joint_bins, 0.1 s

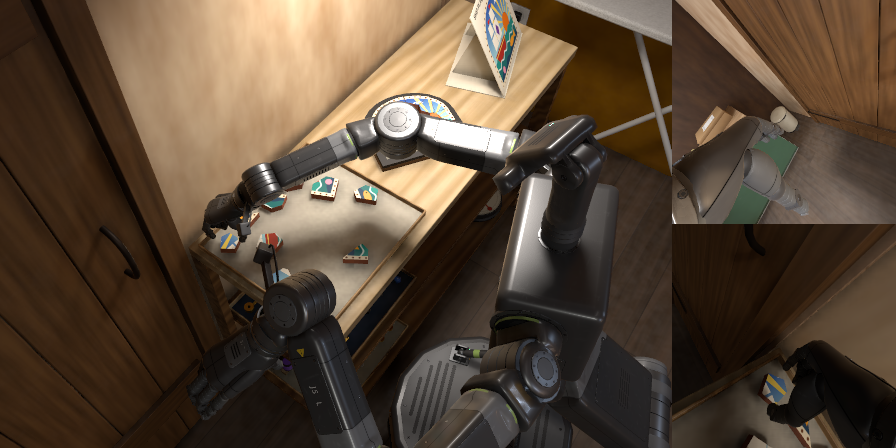R joints 97 4 -104 47 76 -50 43, 707 -4 49, 0 0 -100, 98 18 0, 36, tips 14 11 124, 15 82 126, 7 43 74, -10 40 66, -21 39 60. L joints 129 64 -80 102 74 -115 66, 447 397 364, 0 -1 -100, -76 -64 0, 96, tips 15 12 123, 21 -106 124, 4 -106 125, -13 -107 122, -28 -104 102. Torso joints 217. Base. Camera 189 665 1240, 20 -54 -82, -95 -33 -1

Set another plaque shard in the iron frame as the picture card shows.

128 128 128 128 128 128 128 88 128 131 128 128 125 129 128 128 128 128 128 128 128 128 128 128 128 128 128 128 128 128 255 128 128 128 128 128 128 128 128 128 128 128 128 128 128 128 128 128 128 128
